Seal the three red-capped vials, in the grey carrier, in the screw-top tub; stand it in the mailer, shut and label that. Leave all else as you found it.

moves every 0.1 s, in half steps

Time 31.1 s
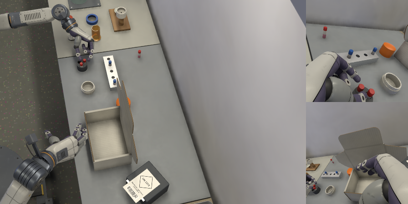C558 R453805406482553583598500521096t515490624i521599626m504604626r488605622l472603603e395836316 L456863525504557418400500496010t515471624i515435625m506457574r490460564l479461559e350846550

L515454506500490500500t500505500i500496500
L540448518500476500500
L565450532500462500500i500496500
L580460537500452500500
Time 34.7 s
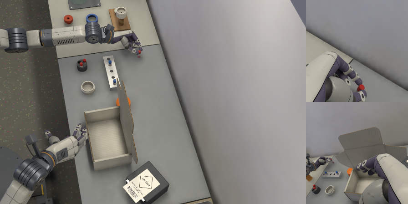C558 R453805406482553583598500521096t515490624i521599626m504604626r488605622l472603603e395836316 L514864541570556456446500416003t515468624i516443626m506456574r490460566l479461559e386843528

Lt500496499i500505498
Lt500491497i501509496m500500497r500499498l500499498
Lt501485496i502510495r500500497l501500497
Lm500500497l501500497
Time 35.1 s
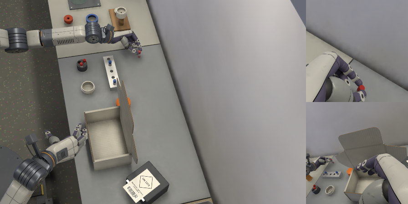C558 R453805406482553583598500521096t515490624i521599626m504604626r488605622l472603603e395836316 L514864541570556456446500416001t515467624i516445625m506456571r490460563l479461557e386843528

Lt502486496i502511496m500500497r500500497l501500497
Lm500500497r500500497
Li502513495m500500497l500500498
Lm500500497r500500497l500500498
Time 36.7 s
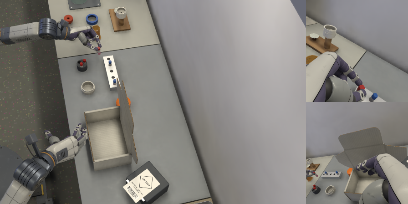C558 R453805406482553583598500521096t515490624i521599626m504604626r488605622l472603603e395836316 L467851532571556457448501415002t515467624i516445625m506455563r490458556l478458551e346857538

L407490479e417502511
L430490486e437498508
L458496492e462498505
L482498497e484498502
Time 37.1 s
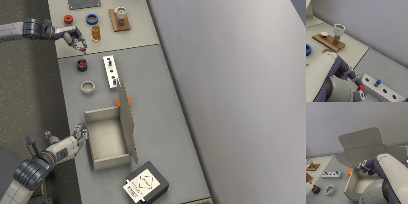C558 R453805406482553583598500521096t515490624i521599626m504604626r488605622l472603603e395836316 L454849529571556457447500415002t515467624i516445625m506455563r490458556l478458551e332858540

Le497500501
hold
hold
L490508492
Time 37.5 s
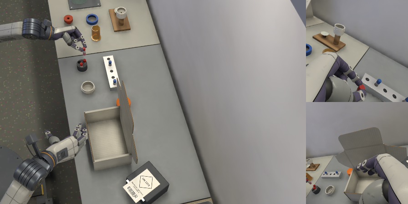C558 R454805406482553583598500521096t515490624i521599626m504604626r488605622l472603603e395836316 L454849529571556456447500415002t515467624i516445625m506455563r490458556l478458551e332858540

L479516483
L473522477500498500500
L474522479
L484522485
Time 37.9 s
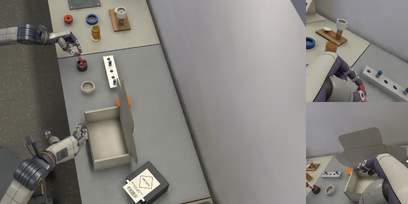C558 R453805406482553583598500521096t515490624i521599626m504604626r488605622l472603603e395836316 L449853525571556457448500415002t515467624i516445625m506455563r490458556l478458551e327860536

L493520495
L499518497e491498501
L500518500e493498502
L500522500e493500495
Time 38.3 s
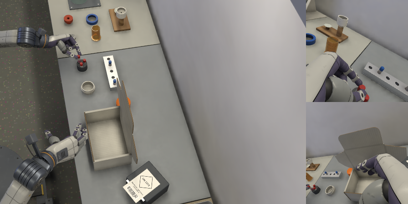C558 R454805406482553583598500521096t515490624i521599626m504604626r488605622l472603603e395836316 L449857525571556457448500415002t515467624i516445625m506455563r490458556l478458551e324861535

L500528500e491504490
L500530500e491506490
L500530500t501490497i502510497r500499500e491506490
L500518500t500496499i500503499e495504492
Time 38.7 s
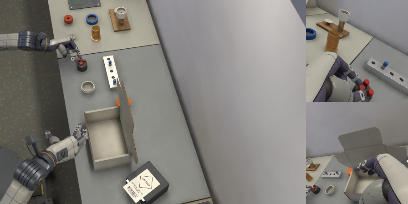C558 R454805406482553583598500521096t515490624i521599626m504604626r488605622l472603603e395836316 L449863525571556457448500415002t515467624i516444626m506455563r490458556l478458551e322862533

L500506500t500501500i500499500r500501500
Lt500503500i499497500r500501500
Lt500505500i499495500
Lt500506500i499492499m500502503r500501504l500502504
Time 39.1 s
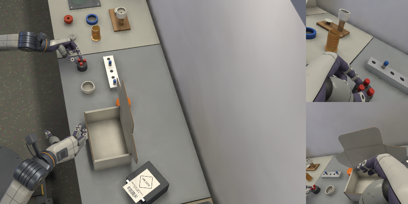C558 R454805406482553583598500521096t515490624i521599626m504604626r488605622l472603603e395836316 L449863525571556457448500415008t515471624i516441626m506455563r490458556l478458551e322862533

Lt500503500i499493500m500501504l500501503
Lt500499500m500501508r500501507l501502506
Lt500498500i500499500l500501503
Lr500501503l500500503
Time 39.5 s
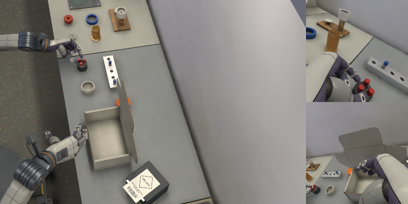C558 R454805406482553583598500521096t515490624i521599626m504604626r488605622l472603603e395836316 L449863525571556457448500415010t515471624i515435625m506457571r490460563l478461556e322862533

Lm500500502r500500502l500500502
Lm500500502r500500502
Lm500500502
Lm500500502r500500502l500500501
L500488500t500513500i500487500
L500468500500502500500t500522500i500478500
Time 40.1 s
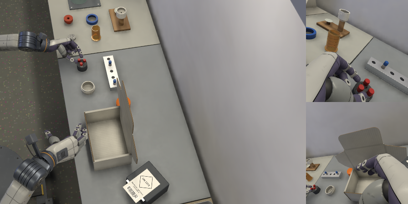C558 R454805406482553583598500521096t515490624i521599626m504604626r488605622l472603603e395836316 L449863525571556457448500415010t515471624i515435625m507457573r490460566l478460559e322862533

L500462506501512503500l501501501
L501476515504528506500
L500494522508542507500t500504500i500497500
L499506525510550508500
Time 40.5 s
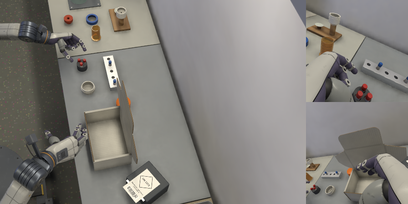C558 R454805406482553583598500521096t515490624i521599626m504604626r488605622l472603603e395836316 L448858526561559447434501425042t515493624i515414625m506457574r490460566l479461560e323851546

L497512525507548509500
L498510521506538507500
L499506514503524503500
hold
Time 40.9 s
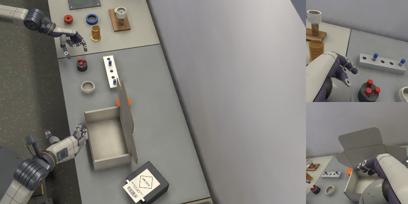C558 R454805406482553583598500521096t515490624i521599626m504604626r488605622l472603603e395836316 L447860530543564437417501444043t515493624i515414625m506457574r490460566l479461560e324833561

L499500502
hold
hold
L506510490
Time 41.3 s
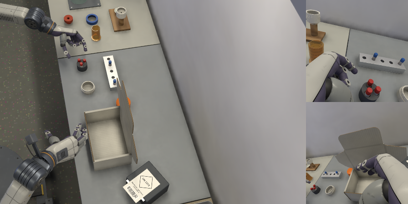C558 R454805406482553583598500521096t515490624i521599626m504604626r488605622l472603603e395836316 L447860530541565436416500446043t515493624i515414625m506457574r490460566l479461560e324833561

L512520481
L516528474
L519530473
L517528472
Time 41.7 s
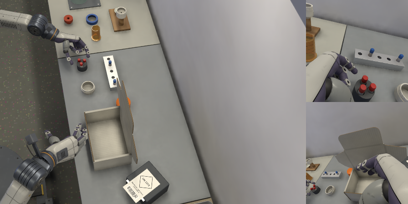C558 R454805406482553583598500521096t515490624i521599626m504604626r488605622l472603603e395836316 L450865526541564436416500446043t515493624i515414625m506457574r490460566l479461560e328839558

L513524477
L509512488502500501500
L504504495
hold
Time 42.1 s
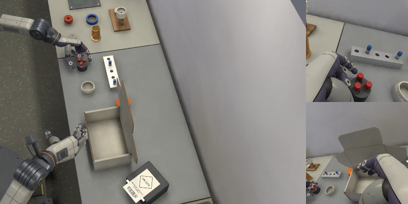C558 R454805406482553583598500521096t515490624i521599626m504604626r488605622l472603603e395836316 L452868523541565436416500446043t515493624i515414625m506457574r490460566l479461560e330842555

Lt500493500i500506500
Lt500487500i500512500
Li500512500
Lt500494500i500507500
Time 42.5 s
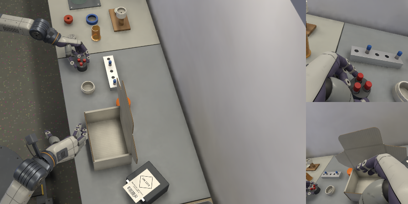C558 R454805406482553583598500521096t515490624i521599626m504604626r488605622l472603603e395836316 L452868523541565436416500446026t515482624i515424625m506457574r490460566l479461560e330842555

Lt500497500i500504500r500500499l500500499
Lt501491498i501510498m500500497r500500497l500500498
Lt501485497i502516497l501500497
Lt501485497m500500497r500500497
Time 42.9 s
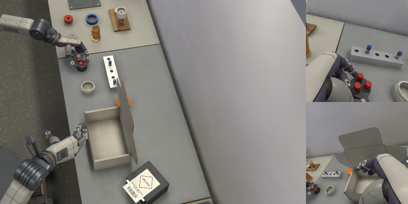C558 R454805406482553583598500521096t515490624i521599626m504604626r488605622l472603603e395836316 L452868523541565436416500446024t515481624i515426625m506457571r491460564l479461557e330842555

Lt501482497i502517497m500500497r500500497l501499497
Lm500500497
Lm500500497r500500497l500500498
Lm500500497r500500497l500500498
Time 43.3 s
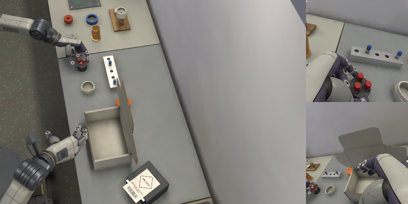C558 R454805406482553583598500521096t515490624i521599626m504604626r488605622l472603603e395836316 L452868523541565436416500446024t515480624i516426626m507457568r491460561l479461555e330842555

hold
Lm500500497r499499497l500499498
L500490500
L500470500
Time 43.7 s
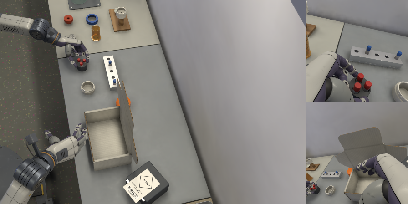C558 R454805406482553583598500521096t515490624i521599626m504604626r488605622l472603603e395836316 L452867523541565436416500446024t515480624i516426626m507457565r490460558l479460552e330842555

L506450485500496500500m500499498r500499499l500499499
L513440460500490500500
L518446447500484500500
L519458452500484500500t502483497i501518496m500499499r500499499l500499499
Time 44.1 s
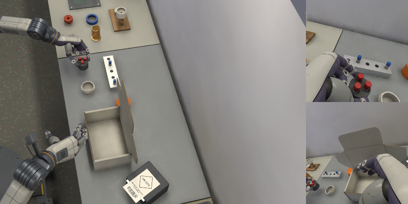C558 R453805406482553583598500521096t515490624i521599626m504604626r488605622l472603603e395836316 L454857516545565439419500441024t515480624i516426626m507456563r490459557l478459552e334846552

L513474466500488500500
hold
Lr499498499
hold
hold
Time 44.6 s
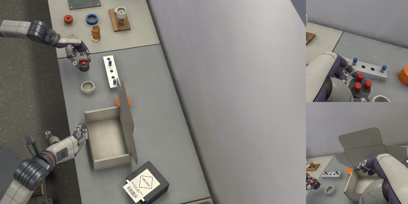C558 R454805406482553583598500521096t515490624i521599626m504604626r488605622l472603603e395836316 L456853512548565441423500437025t515481624i514426625m507455562r490457556l478458551e338849549

L505504482
L509508465
L512512451
L515512446e525524469
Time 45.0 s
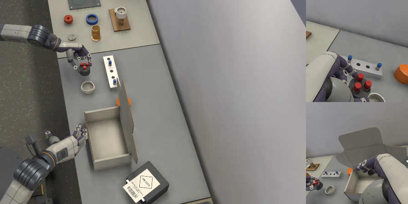C558 R454805406482553583598500521096t515490624i521599626m504604626r488605622l472603603e395836316 L458855506548565441422500437025t515481624i514426625m507455562r489457556l478458551e341852545

L515514444e526524467
L514514447e524524466
L510516459t500483496
L507516471
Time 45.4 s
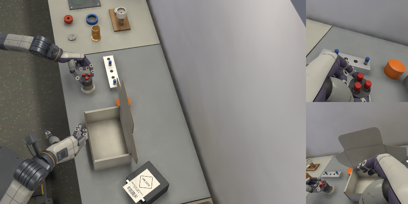C558 R454805406482553583598500521096t515490624i521599626m504604626r488605622l472603603e395836316 L460858496548565441422500437025t515481624i514426625m507455562r489457556l478458551e346857538

L503518486
L501520496
L500520500
L500522500
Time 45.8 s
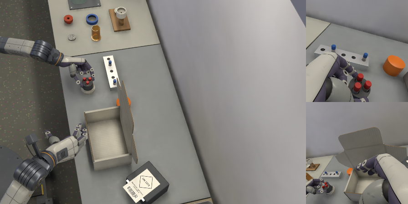C558 R454805406482553583598500521096t515490624i521599626m504604626r488605622l472603603e395836316 L461862494548565441423500437025t514481624i514426625m507455562r489457556l478458551e345859536

L500524500
L500524500t500487498i502513498
L500514500t500496499i501505499
Lt500501500i500499500
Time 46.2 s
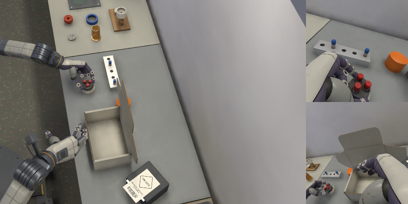C558 R454805406482553583598500521096t515490624i521599626m504604626r488605622l472603603e395836316 L461866494548565441422500437025t514481624i514426625m507455562r489457556l478458551e344860535

Lt501503500i500497500
Lt501505500i500495500
Lt500509500i500491500m500501505r500502504l500502504
Lt500507500i500493500m500502507r500501503l500501503
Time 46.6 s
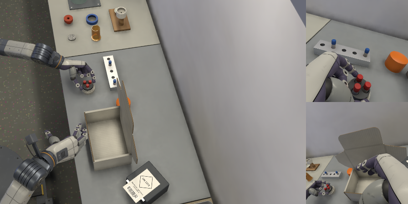C558 R454805406482553583598500521096t515490624i521599626m504604626r488605622l472603603e395836316 L461866494548565441422500437033t515486624i514420625m507455563r490457556l478458551e344860535

Lt500504500m500502508r500502507l501502506
Lt501500500i501500500m500500506r500501504l500500503
Lm500500505r500500504l500500503
L500502500r500500502l500500502
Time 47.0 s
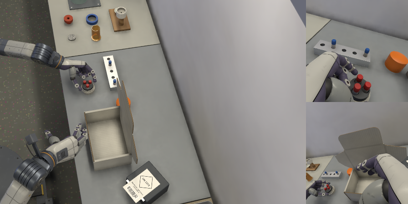C558 R454805406482553583598500521096t515490624i521599626m504604626r488605622l472603603e395836316 L461866494548565441422500437038t515490624i515417625m507457572r490459563l478460557e344860535

Lr500500502
Lr500500502
Lr500500502l501500501
hold
Lr500501501
L500492500l500501501
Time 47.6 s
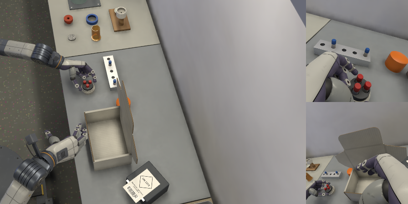C558 R454805406482553583598500521096t515490624i521599626m504604626r488605622l472603603e395836316 L461866494548565441422500437038t515490624i515417625m506457574r490459566l479460559e344860535

L500482500
L499468502
L500456500
L500454500l501500500
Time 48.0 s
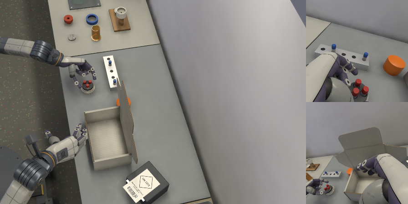C558 R454805406482553583598500521096t515490624i521599626m504604626r488605622l472603603e395836316 L461862494548565441423500437038t515490624i515417625m506457574r490460566l478461560e346859536

L500464500
L500476500
hold
L500498500
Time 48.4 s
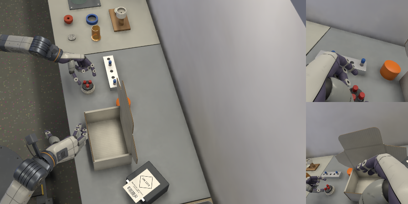C558 R454805406482553583598500521096t515490624i521599626m504604626r488605622l472603603e395836316 L461855494548565441422500437038t515490624i515417625m506457574r490460566l479461560e348858537

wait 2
Lt500501500i500499500m500500501
Lt500505501i502493501m499499512
Lt500513501i505485501m498490532
Lt500519500i505484500m499461547
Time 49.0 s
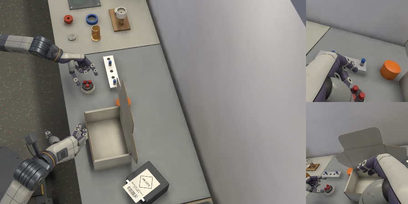C558 R454805406482553583598500521096t515490624i521599626m504604626r488605622l472603603e395836316 L461855494548565441422500437047t515495625i517409627m506456588r490460566l479461560e348858537

Lt500517498i506486498m500440538
Li505492498m502454519
Lm502473502
Li501498499m501489499
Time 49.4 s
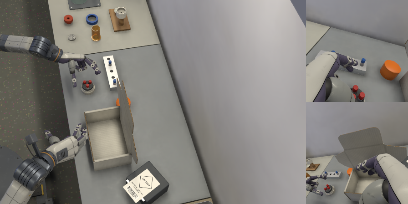C558 R454805406482553583598500521096t515490624i521599626m504604626r488605622l472603603e395836316 L461855494548565441422500437096t515512623i524395624m506399625r490460566l479461560e348858537

hold
L510500497502506501500t500489501i500511501m500505500
L524498492506516500500m500508500e528480517
L541498488510526502500t500497501i500501500m500504500e548466525
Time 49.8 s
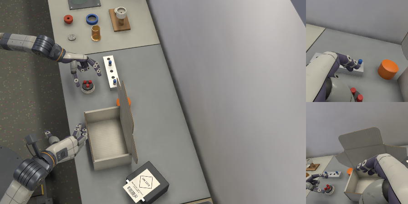C558 R453805406482553583598500521096t515490624i521599626m504604626r488605622l472603603e395836316 L464855493543567440418502443083t515502624i524406626m506402625r490460566l479461560e350856538

L558498482516538504500t500493501i500503500m500506500r500500498l500500499
L568496479518546503500t500497500i500500499m500502500r501500500l501500500
L571496478520548503500t500488500i500505500m500505500r500500499l500500499
L571496476520548503500t500486500i500505500m500506500r500500497l500500497
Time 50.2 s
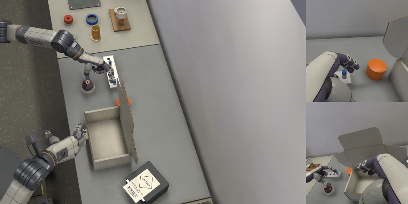C558 R454805406482553583598500521096t515490624i521599626m504604626r488605622l472603603e395836316 L477855488522576439404505472075t515496625i524406626m506405625r490460565l479461559e367846542

L572496474521548502500t500501500i500501500m500503500r500500501l500500501
L572496474519548501500t500507499i500498499m500499500
L572498474520548503500t500510499r500500502l500500502
L572498474520548503500i500498500
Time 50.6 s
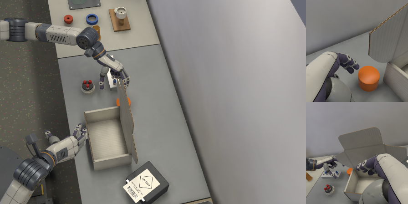C558 R454805406482553583598500521096t515490624i521599626m504604626r488605622l472603603e395836316 L491855483499584446400504507078t515499624i524406625m506406625r490460566l479461560e387835535

L570498474521546502500
L561498476519542501500
L547498484514532501500
L529502492508520501500
